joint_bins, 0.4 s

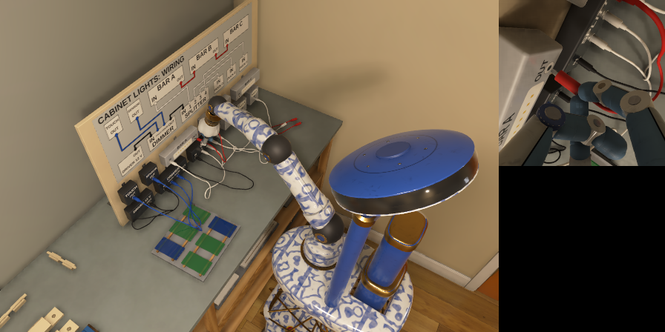R joints 0 37 -18 65 19 59 159, 696 -97 164, 37 1 -93, -93 -2 -37, 12, tips 0 28 101, 7 1 145, -7 1 145. Torso joints 477. Base. Camera -139 760 1360, 38 -54 -76, -82 -57 0

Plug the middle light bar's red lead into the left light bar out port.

130 137 128 113 129 135 130 19 128 128 128 128 128 128 128 128 128 128 128 128 128
